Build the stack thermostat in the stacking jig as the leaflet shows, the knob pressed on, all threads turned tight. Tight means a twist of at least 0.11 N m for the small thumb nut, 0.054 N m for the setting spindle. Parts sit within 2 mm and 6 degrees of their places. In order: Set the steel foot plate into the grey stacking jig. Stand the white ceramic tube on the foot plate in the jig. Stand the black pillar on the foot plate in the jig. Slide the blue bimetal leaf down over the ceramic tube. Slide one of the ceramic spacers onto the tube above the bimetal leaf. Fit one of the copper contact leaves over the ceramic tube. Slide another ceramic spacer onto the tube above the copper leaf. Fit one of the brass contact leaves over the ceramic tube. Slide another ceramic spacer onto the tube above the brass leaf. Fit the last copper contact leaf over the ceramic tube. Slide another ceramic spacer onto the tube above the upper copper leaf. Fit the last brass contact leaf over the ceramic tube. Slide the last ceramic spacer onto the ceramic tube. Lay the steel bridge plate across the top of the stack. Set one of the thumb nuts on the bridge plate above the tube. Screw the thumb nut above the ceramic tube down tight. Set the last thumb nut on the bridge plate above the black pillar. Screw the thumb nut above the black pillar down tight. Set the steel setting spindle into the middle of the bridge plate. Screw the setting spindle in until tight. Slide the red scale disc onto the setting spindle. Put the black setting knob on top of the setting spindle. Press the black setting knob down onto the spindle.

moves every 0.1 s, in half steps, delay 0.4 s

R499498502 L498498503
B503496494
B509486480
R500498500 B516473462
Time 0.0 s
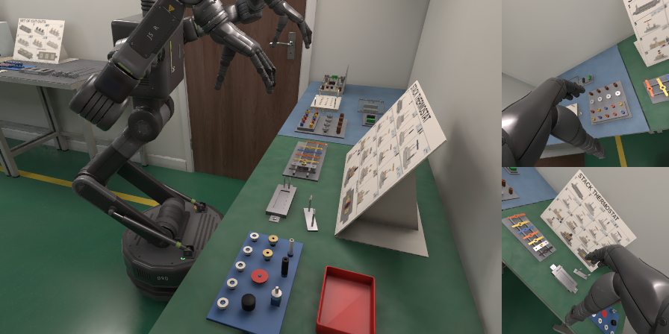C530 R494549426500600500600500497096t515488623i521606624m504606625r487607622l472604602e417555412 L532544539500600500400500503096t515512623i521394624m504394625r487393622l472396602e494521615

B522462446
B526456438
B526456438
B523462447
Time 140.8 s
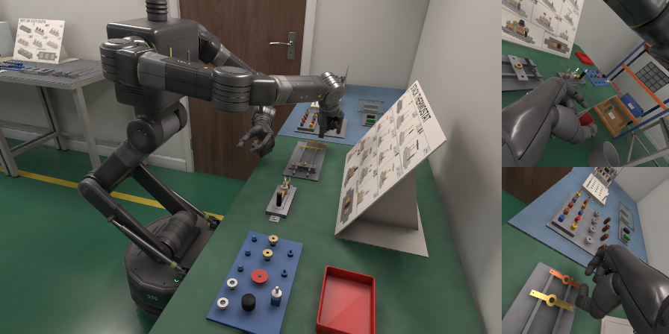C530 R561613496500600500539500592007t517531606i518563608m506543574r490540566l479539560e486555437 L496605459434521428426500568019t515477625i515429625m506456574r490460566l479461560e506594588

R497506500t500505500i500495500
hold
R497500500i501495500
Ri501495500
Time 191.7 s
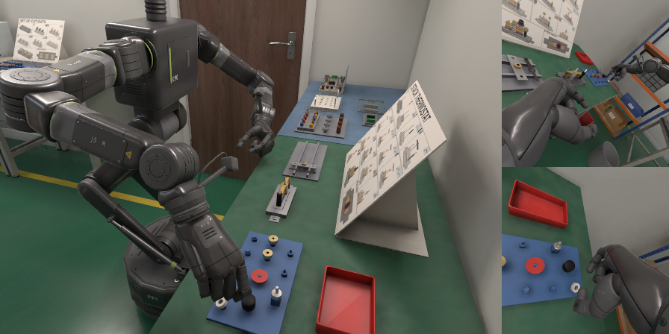C530 R489609335500600500567500426016t517525606i517569607m506543574r490540566l478539559e402545385 L496605459434521428426500568019t515477625i515429625m506456574r490460566l479461560e507593588

hold
hold
R499498502
hold
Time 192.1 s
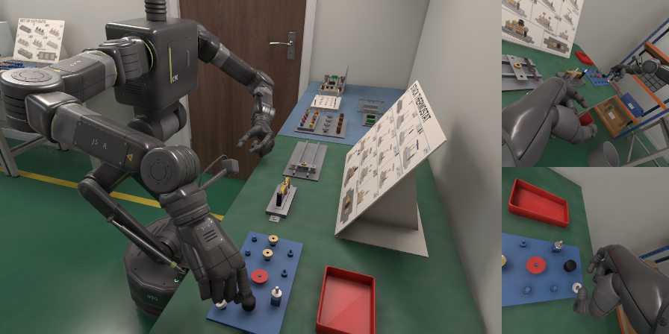C530 R489610335500600500567500426016t517525606i517569607m506543574r490540566l478539559e402545384 L496605459434521428426500568019t515477625i515429625m506456574r490460566l479461560e507593588

hold
Rt500499502i500501503m500500501
Rt500494509i500508511m499501510
Rt501483516i500522516m499512532
Rt498473515i504531512m499541546
Rt498472507i506522505m501554537
Rt498481501i505514499m501542516
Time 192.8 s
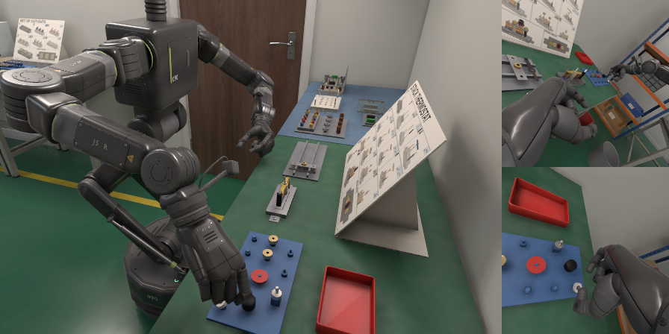C530 R489610335500600500567500426020t517523610i517572613m506543578r490540566l478539559e402545384 L496605459434521428426500568019t515477625i515429625m506456574r490460566l479461560e507593588

Rt499491499i503504500m501519502
Rm501512499
Ri501499500m500508499
Rt500506501i500496500m500493499
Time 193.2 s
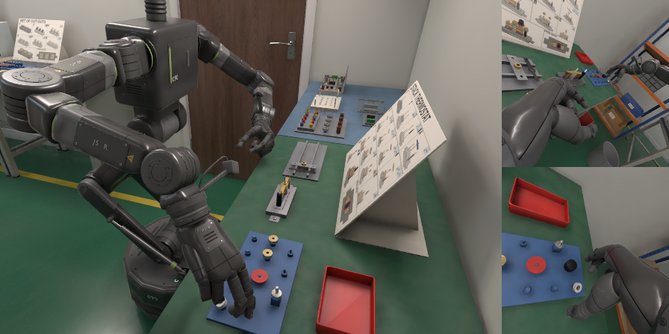C530 R489610335500600500567500426093t516491624i522604625m506594626r490540566l478539559e402545384 L496605459434521428426500568019t515477625i515429625m506456574r490460566l479461560e507593588

Rt500511501i500492500m500488500
Rt500512501i500491500m500488500
Rt500512500m500489500
Rt500511500i501492499m500488500
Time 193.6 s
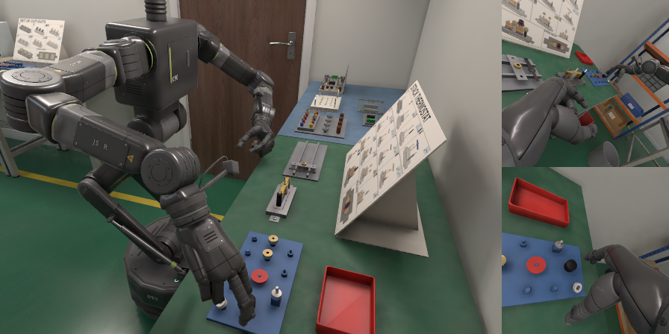C530 R489610335500600500567500426096t515489623i523602625m506605625r490540566l478539559e402545384 L496605459434521428426500568019t515477625i515429625m506456574r490460566l479461560e507593588

Rt500512500i501491500m500488500
Rt500511500i500490500m500488500
Rt500510500i500489500m500488500
Rt500509500i500489500m500489500
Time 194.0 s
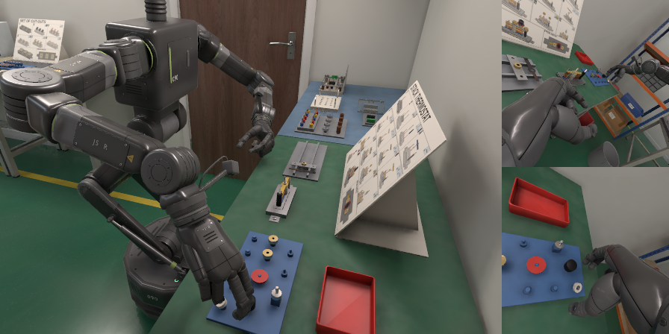C530 R489610335500600500567500426067t515506625i523590626m506585625r490540566l478539559e402545384 L496605459434521428426500568019t515477625i515429625m506456574r490460566l479461560e507593588

Rt500509500i500488500m500495500
Rt500500499i500498500
Rt500505499i500497499m500496499r500500498l501500498
Rt500503500i500496500m500499500r500500501l501500500
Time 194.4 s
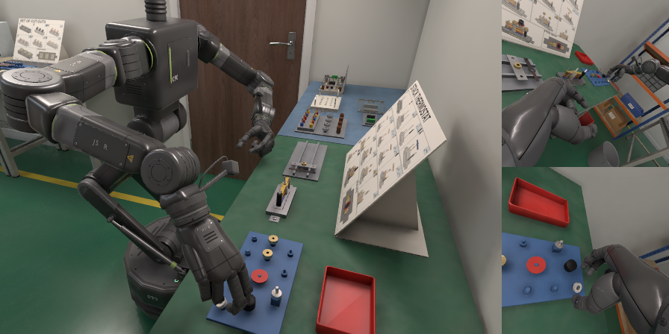C530 R489610335500600500567500426039t515519625i524576626m506570625r490540566l478539559e402545384 L496605459434521428426500568019t515477625i515429625m506456574r490460566l479461560e507593588

Rr500500501
Rt500499500i500499500m500501500r500500501l500500501
Rt500505499i500498499m500498499r500500498l500500499
Rt500502500i500499500m500500501r500499500l500500501
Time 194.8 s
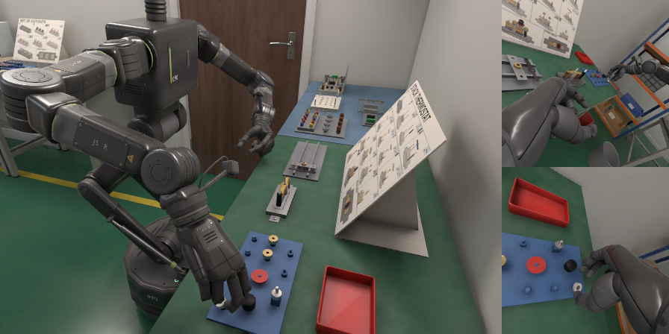C530 R489610335500600500567500426028t515525624i524569625m506566625r490540565l479539559e402545384 L496605459434521428426500568019t515477625i515429625m506456574r490460566l479461560e507593588

Rm500500501r500500501l500500501
Rm500501500r500500501
hold
R498498503
hold
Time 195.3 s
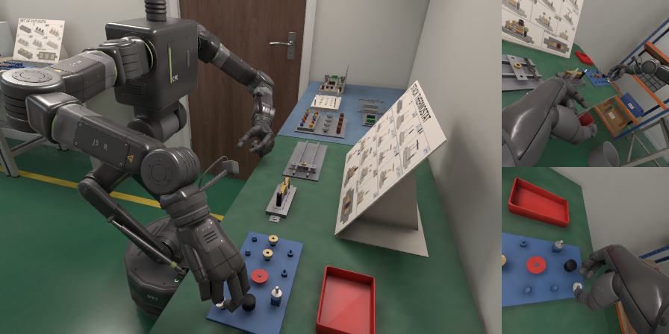C530 R489610335500600500567500426025t515527624i524566626m506567625r490540566l479539560e402545384 L496605459434521428426500568019t515477625i515429625m506456574r490460566l479461560e507593588

R498498503500502500500
hold
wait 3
R498498503500502500500
hold
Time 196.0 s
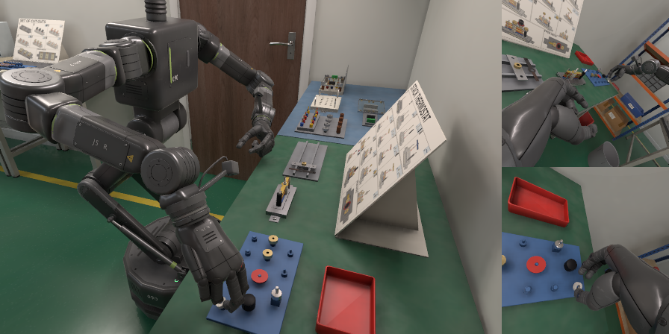C530 R489611335500600500566500425025t515527624i524566626m506567625r490540566l479539560e402545384 L496605459434521428426500568019t515477625i515429625m506456574r490460566l479461560e507593588

R496498502
hold
R498496503498502499500
R498496503
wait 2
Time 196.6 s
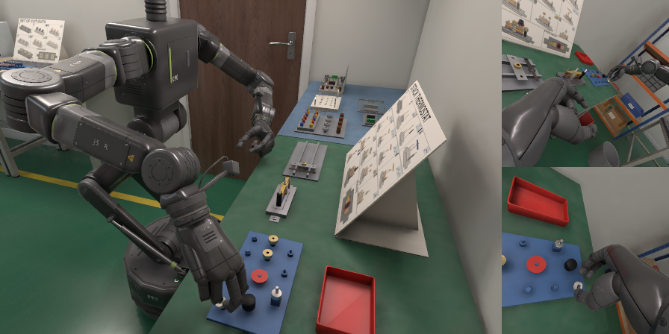C530 R488611335500600500566500425025t515527624i524566626m506567625r490540566l479539560e402545385 L496605459434521428426500568019t515477625i515429625m506456574r490460566l479461560e507593588

R499498502
hold
R499498502500502500500
hold
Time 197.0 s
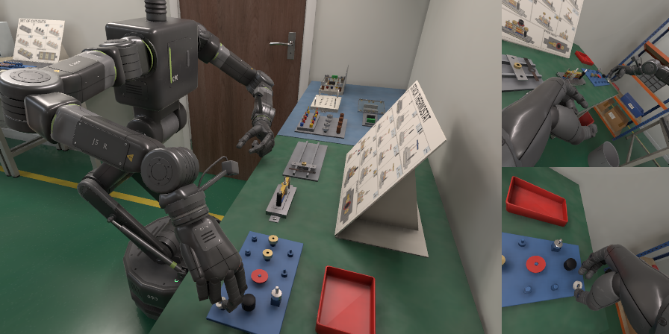C530 R488611335500600500565499424025t515527624i524566626m506567625r490540566l479539560e401545385 L496605459434521428426500568019t515477625i515429625m506456574r490460566l479461560e507593588

hold
R499496504
hold
R498502503
R499510502
R499518502
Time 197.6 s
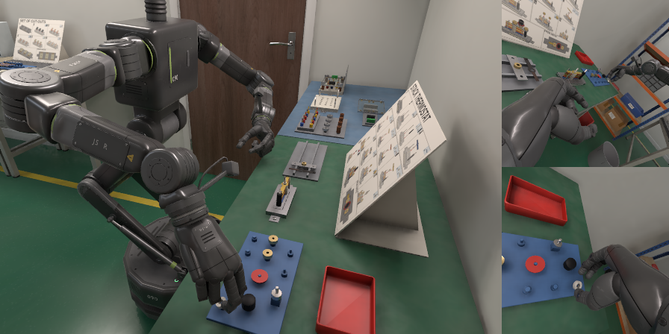C530 R488611335500600500564500423025t515527624i524566626m506567625r490540566l479539560e401545385 L496605459434521428426500568019t515477625i515429625m506456574r490460566l479461560e507593588

R500520503
R499518502
R499514502
R499506502t500501500i500498500l500500499
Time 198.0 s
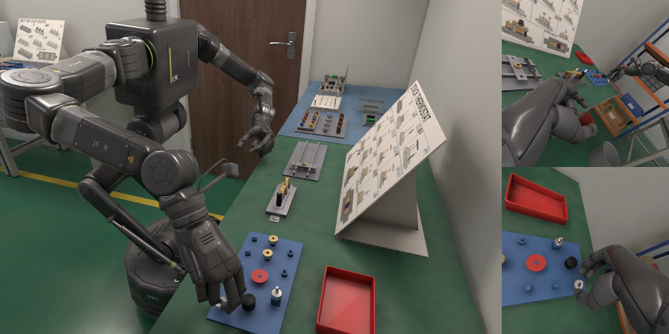C530 R488612335500600500564500423025t515527624i524566626m506567625r490540566l479539560e401545385 L496605459434521428426500568019t515477625i515429625m506456574r490460566l479461560e507593588

Rt500506499i499496499m500498499r500500498l500500498
R500498500t500501500i500499500m500499500r500500499l501500500
Rt500504499i500498499m500498500r500500499l501500499
R503498500t500499501i500501501m500499501r500500501l500500501
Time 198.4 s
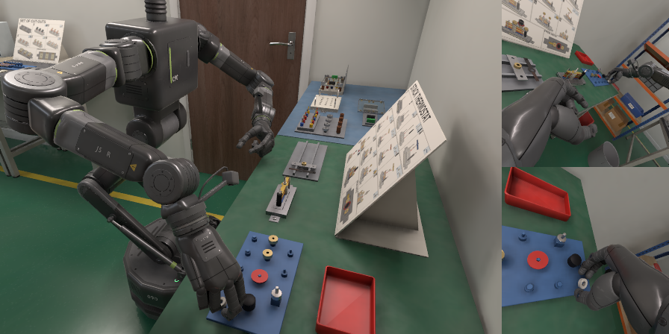C530 R488616335500600500564500424024t515527624i524566626m506567625r490540566l478539560e402546384 L496605459434521428426500568019t515477625i515429625m506456574r490460566l479461560e507593588

Rt500501500i500499500
R502496501t500498500i500501500
Rt500499500
hold
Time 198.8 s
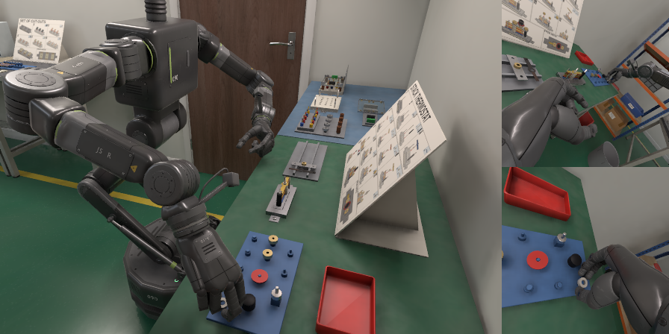C530 R488616335500600500564500423018t515531624i524563625m506565625r490540565l479539559e403546384 L496605459434521428426500568019t515477625i515429625m506456574r490460566l479461560e507593588

hold
R499496502
R498494503t500502500i500498500m500497500
R496496502t500504500i500496500m500495500
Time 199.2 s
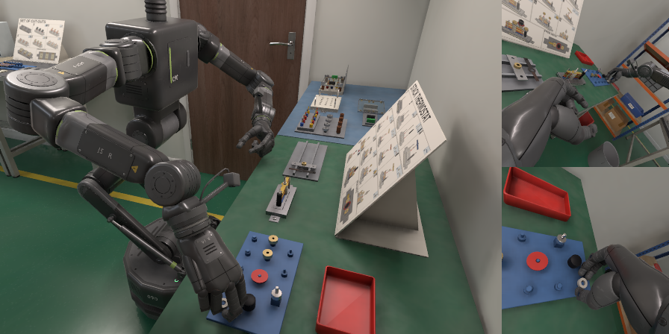C530 R489616335500600500564500423020t515529624i524564625m506565625r490540566l478539560e403546384 L496605459434521428426500568019t515477625i515429625m506456574r490460566l479461560e507593588

Rt500504500i500496500m500495500
Rt500504500i500495500m500494500
Rt500499500i500495500m500499500
Ri500495500m500500499
Rt500503499i500499500m500497499
Rt500509498i500500499m500495498r500500498l501500498
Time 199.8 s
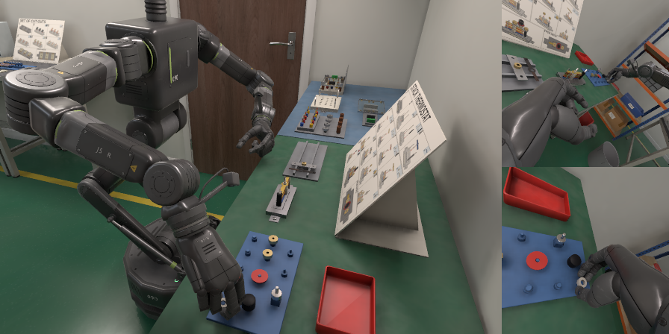C530 R488616335500600500564499423013t515532625i524560625m506560626r490540566l478539560e403546384 L496605459434521428426500568019t515477625i515429625m506456574r490460566l479461560e507593588

Rt500508498m500496499r500500497l501500497
Rr500500497
R500498503t500505499i499498500r500501498l500501498
Rr500501498l500501498
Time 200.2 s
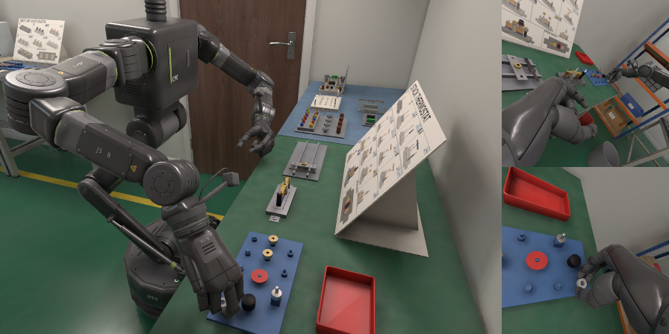C530 R488616335500600500564500423012t515531624i524558625m506559626r490540566l479539559e403546384 L496605459434521428426500568019t515477625i515429625m506456574r490460566l479461560e507593588

hold
R498492503
R498484503
R499474502
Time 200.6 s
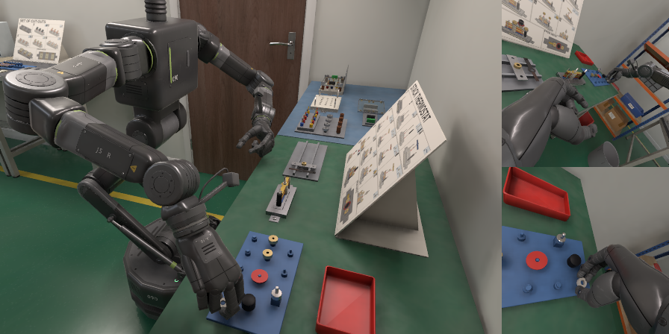C530 R488616335500600500564500423012t515532624i524558625m506559626r490540562l479540556e403546384 L495605459434521428426500568019t515477625i515429625m506456574r490460566l479461560e507593588

R500468503
R500466503
R500468503
R499478502
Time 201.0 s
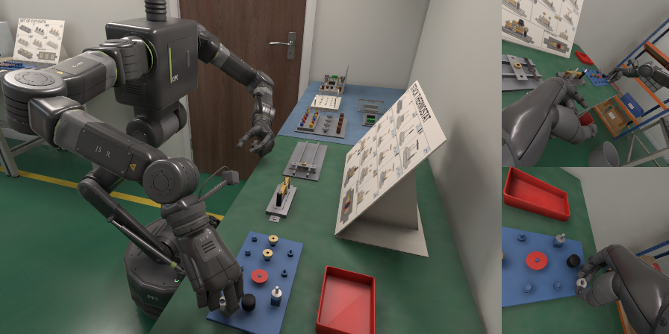C530 R488614335500600500564500423012t515532624i523558626m506559626r490541561l479540555e402546384 L496605458434521428426500568019t515477625i515429625m506456574r490460566l479461560e507593588

R499488502t501506499m500496498r500501499l500500499
hold
hold
Ri500498499r500500499
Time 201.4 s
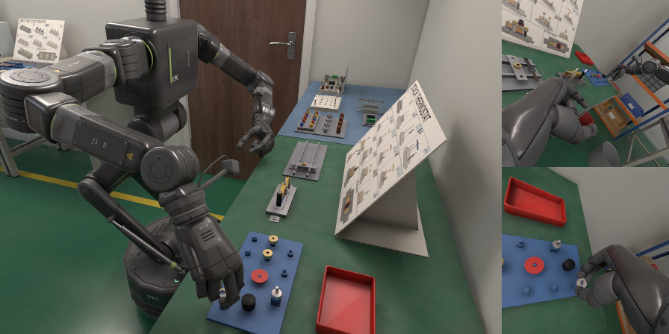C530 R488609335500600500564500423012t515532624i523558626m506559626r490541561l479540555e401545385 L495605459434521428426500568019t515477625i515429625m506456574r490460566l479461560e507593588

R503492510t500507498
R508486520500498500500
R516472543500494500500
R525458572500488500500m499495498l500501499
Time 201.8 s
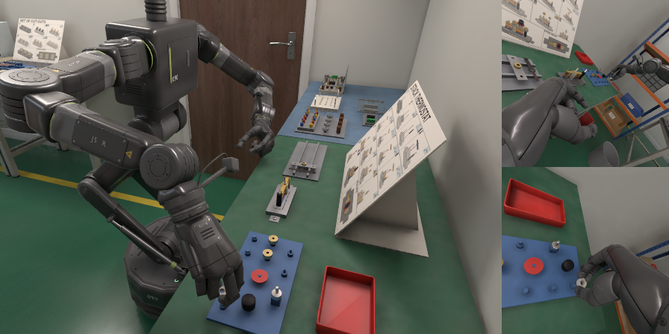C530 R488609335500600500564500423012t516532625i524558626m507559625r490542560l479540554e401545385 L496605459434521428426500568019t515477625i515429625m506456574r490460566l479461560e507593588

R535454599500482500500
R543460618500478500500e504488498
R550474630500474500500 Le500502497
R552484636500472500500
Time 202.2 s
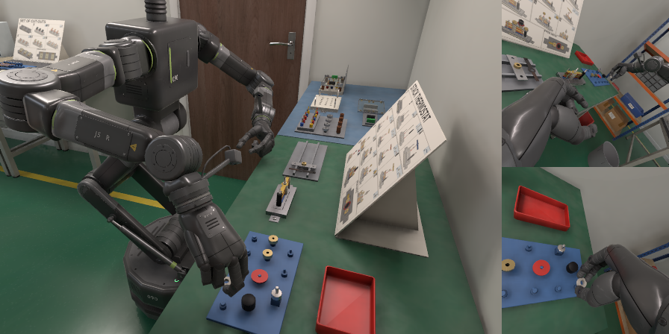C530 R491605342500600500567500426011t516532625i524558625m506559626r490541560l478540554e400545385 L496605458434521428426500568019t515477625i515429625m506456574r490460566l479461560e507593588

R551494638502472501500e535494496
R550492635503472500500e544486497
R550492635501470498500
R549492637501470498500
